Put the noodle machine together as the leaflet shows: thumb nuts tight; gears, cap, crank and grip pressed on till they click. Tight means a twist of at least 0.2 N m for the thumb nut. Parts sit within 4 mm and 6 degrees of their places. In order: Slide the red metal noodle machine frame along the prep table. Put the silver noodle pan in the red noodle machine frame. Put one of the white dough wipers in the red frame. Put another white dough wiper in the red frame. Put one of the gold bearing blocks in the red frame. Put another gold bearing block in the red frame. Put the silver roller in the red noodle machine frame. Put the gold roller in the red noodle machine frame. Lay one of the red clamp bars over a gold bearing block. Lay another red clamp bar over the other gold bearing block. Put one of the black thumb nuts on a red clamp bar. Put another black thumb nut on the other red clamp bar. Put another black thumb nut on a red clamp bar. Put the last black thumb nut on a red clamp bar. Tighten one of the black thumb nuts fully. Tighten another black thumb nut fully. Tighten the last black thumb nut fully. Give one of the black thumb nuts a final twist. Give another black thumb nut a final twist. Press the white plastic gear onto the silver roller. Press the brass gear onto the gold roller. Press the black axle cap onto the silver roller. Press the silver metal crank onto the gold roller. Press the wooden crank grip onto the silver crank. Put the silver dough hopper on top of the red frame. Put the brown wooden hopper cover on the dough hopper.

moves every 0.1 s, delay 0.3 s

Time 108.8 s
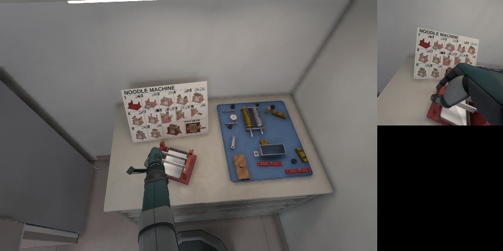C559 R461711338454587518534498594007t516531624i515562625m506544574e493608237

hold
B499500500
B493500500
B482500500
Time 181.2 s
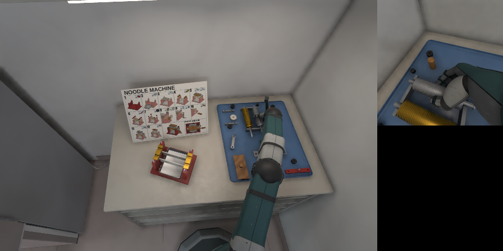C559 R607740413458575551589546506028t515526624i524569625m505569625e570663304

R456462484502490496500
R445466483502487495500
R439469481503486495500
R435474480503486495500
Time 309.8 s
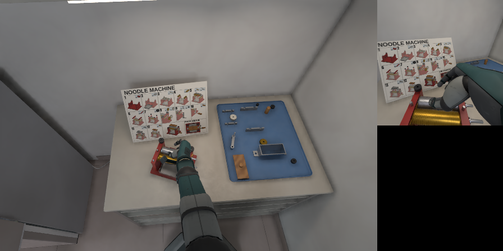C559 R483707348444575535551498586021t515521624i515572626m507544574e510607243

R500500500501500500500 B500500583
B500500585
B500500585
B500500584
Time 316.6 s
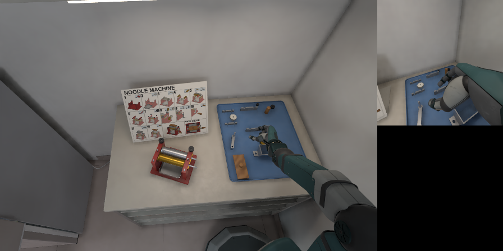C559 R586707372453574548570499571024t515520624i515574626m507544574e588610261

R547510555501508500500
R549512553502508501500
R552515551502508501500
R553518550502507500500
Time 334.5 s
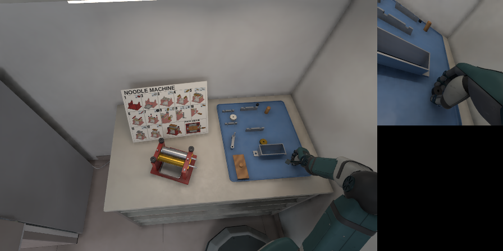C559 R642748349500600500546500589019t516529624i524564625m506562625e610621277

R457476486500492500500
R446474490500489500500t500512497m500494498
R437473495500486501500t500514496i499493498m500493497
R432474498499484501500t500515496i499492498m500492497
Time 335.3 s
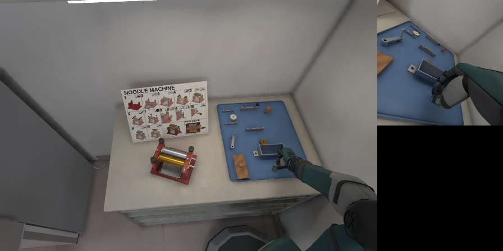C559 R605727340501600500519500598018t515529624i524563625m507562625e591608255

R425479494500481501500
R425480492500481501500
R424482489500481501500
R424484487499481501500
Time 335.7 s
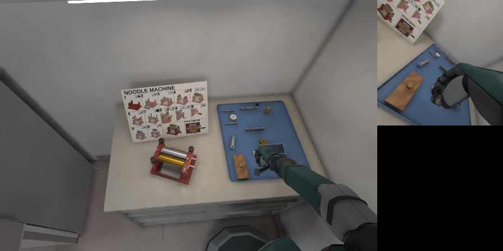C559 R577718338501600501493499600018t515529624i524563625m507562625e586606245

R424485485499481501500
R424486483500482502500
R424489482500482502500
R425493483500483501500t502516496
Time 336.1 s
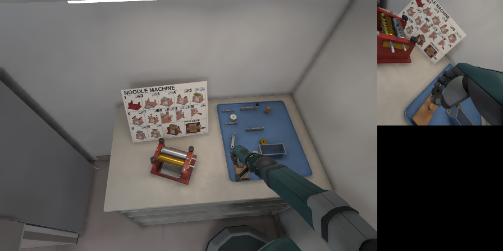C559 R551712334501600500469500595018t515529624i524563625m507562625e584606241

R430497487500485501500
R437501491500488501500
R448506498500491501500
R459510505500494501500
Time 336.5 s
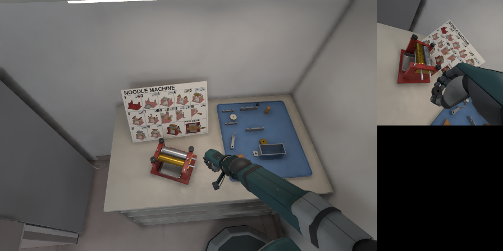C559 R520708328500600501445499583018t515529624i524563625m507562625e579606244

R473512507
R485512505500499501500
R493508502
hold
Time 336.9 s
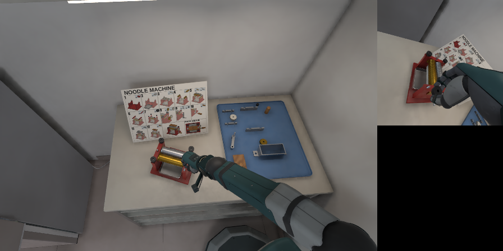C559 R504711329500600500437499578018t515529624i524563625m507562625e571609253

hold
hold
R499504501499500499500
R499508501498500498500
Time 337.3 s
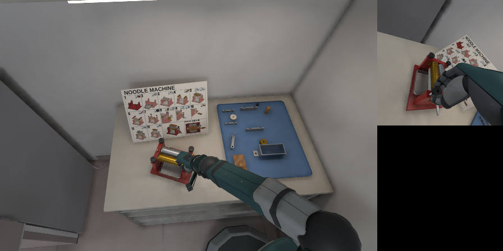C559 R502714330499600500437499578018t515529624i524563625m507562625e569610254

R499511501
R500510500
hold
R500503500
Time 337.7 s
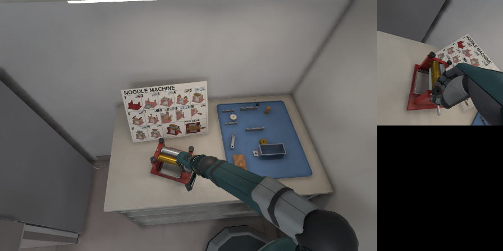C559 R501716330501600498437502578018t515529624i524563625m507562625e567611256

hold
R500500499
Rt501511497i499494499m499494498
Rt500504499i500498499m500498499
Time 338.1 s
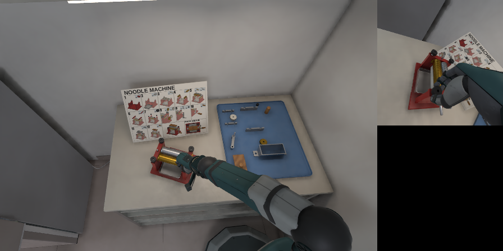C559 R501718330500600499437501578018t515529624i524563625m507562625e567611257

Rt500499500i500501500m500501500
Rt500497500i500503500m500503500
Rt500495500i500505500m500505500
Rt500492500i500508500m500509500
Rt500495500i500506500m500508500
Ri500503500m500504500
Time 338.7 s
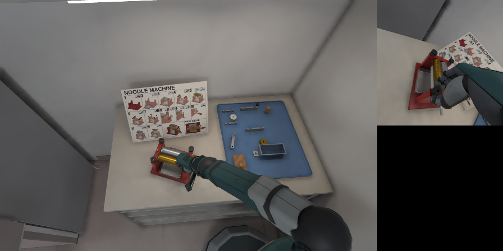C559 R501718330500600499437501578027t515525625i524568625m506567626e567611257

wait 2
R500499500
R500495500
R500490500
R500486500
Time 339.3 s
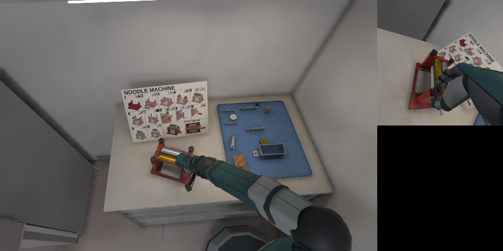C559 R501718330500600498437501578036t515521625i524572625m506572626e567611257

R500485500
R500490500
hold
hold
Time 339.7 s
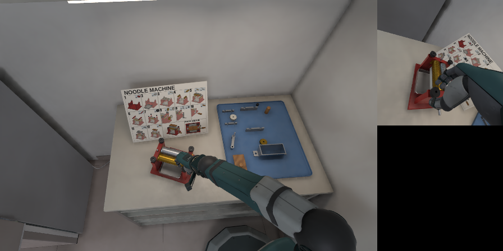C559 R501714330500600499437501578036t515521625i524572625m506572626e569610255

hold
R494496508t500489500i500511500m500511500
R486491517500499499500t500488500i500512500m500512500
R477488526500492493500
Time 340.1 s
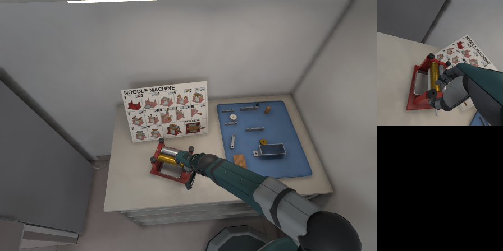C559 R501712330500600499437501578036t515521625i524572625m506572626e569610254

R470486532499484487500
R464486538498476481500
R463489539497470478500
R466495535497467478500
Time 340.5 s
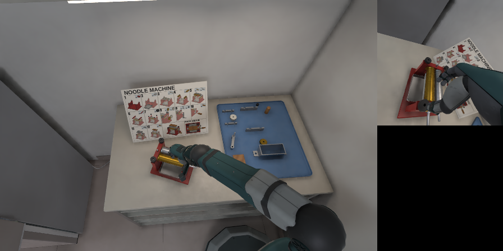C559 R493707340510599499429508570059t515510625i524584626m506584626e562614262

R471501530496468481500
R479508521496474486500
R489514511497483491500
R497512504499491496500
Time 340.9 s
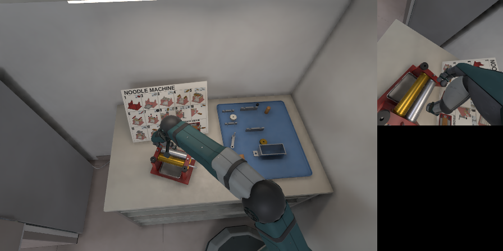C559 R480705354540592505413536532059t515510625i524584625m506584626e544633280

hold
hold
hold
hold
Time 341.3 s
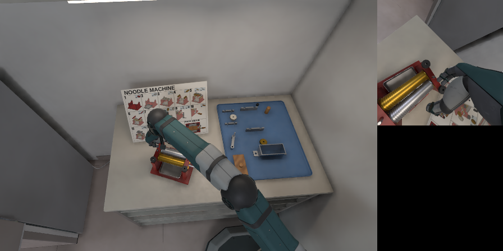C559 R478709357546588510412545516059t515510625i524584625m506584626e539643285

hold
R500507500
R501513500
R502512503500501500500
R503505507500505501500
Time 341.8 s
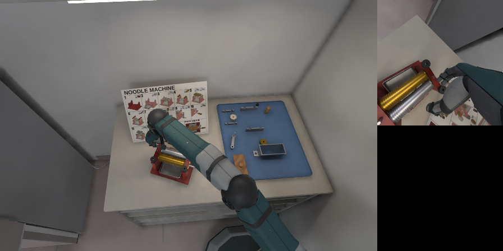C559 R478711357546588510412544517059t515510625i524584625m506584626e539643285

R497501511497522504500
R492500513494540507500
R497501515492551509500
R506501513492554510500
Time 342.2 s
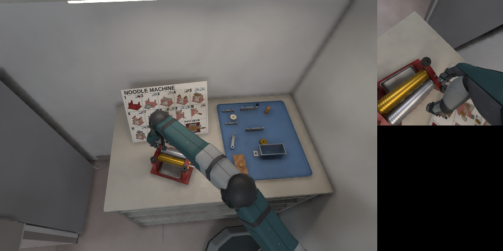C559 R478713359545589503414543527060t515510625i524584625m508585626e538646287

R513501510492555510500m497497500
R515501507492555510500
R514501497492553510500m498494500
R513500491493546509500i498496500m500497500
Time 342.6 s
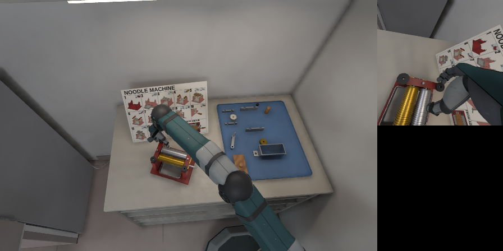C559 R477713363515592464455539580063t515509625i526587625m506587626e540649291

R510498501498512502500i497493500m501500500
R504498515503476494500i497490500
R488499515506453490500i499492500
R474500502507446490500i500499500
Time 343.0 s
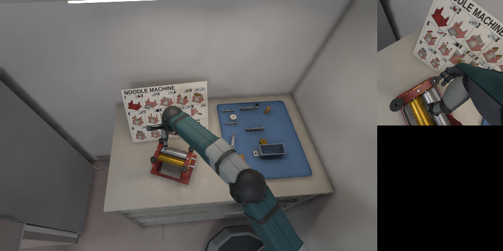C559 R480713362489590457489542590061t515509625i524588625m505583626e545641288

R474500483508443490500i501502500
R485501472508443491500i501503500
R504500478508447491500
R517501491507457492500
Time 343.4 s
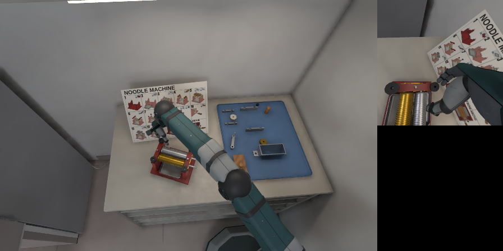C559 R474713363529592474436539566059t515509625i523582625m506584625e537655292

R510502504502491498500
R498502510495528505500m500499500
R498502513492549508500
R505501513492555510500m499497500
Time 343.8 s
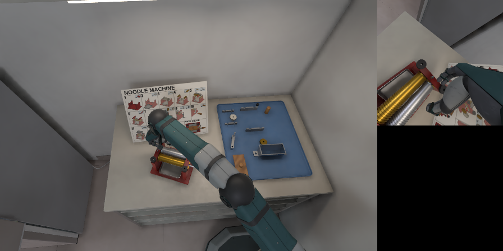C559 R477713359544590502414542528061t515509625i524584625m507587625e538646287

R512500510492556510500m499496500
R515501506492555510500
R514501498492554510500m499493500
R514500492493546509500
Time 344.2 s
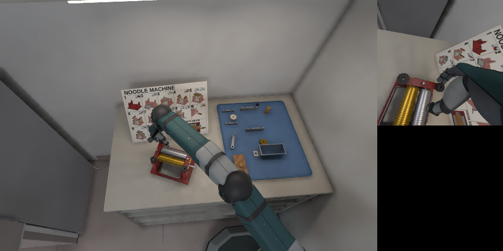C559 R476713362520592467448539576062t515509625i524586625m507588626e540649291

R511499502498513502500i498493501m500500499
R504498515503477494500i498490501m500502500
R487499515506454490500i499491501
R474500502507446490500i500498500
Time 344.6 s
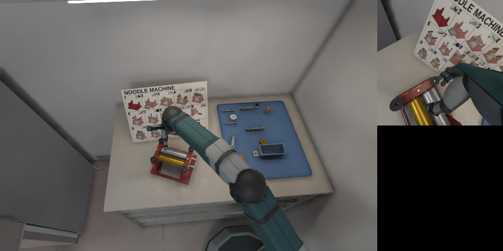C559 R481713362493590458484541590060t515509625i524586625m506582625e545640288

R475500483508444490500i500502500
R485501473508444490500
R504500478508446491500
R517502491507456492500
